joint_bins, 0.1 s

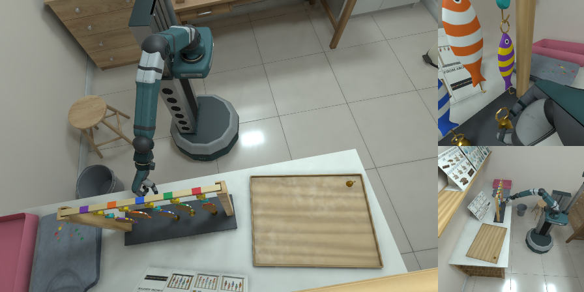R joints 99 47 76 10 61, -24 -758 930, 46 -47 -76, -80 -59 -12, 9, tips 15 29 124, 15 60 126, 6 45 63. Torso joints 568. Base. Camera 366 -936 1908, -12 39 -91, 99 7 -10

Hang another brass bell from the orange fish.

128 132 119 134 128 0 128 128 128 128 128 128 128 128 128 128 128 128 128
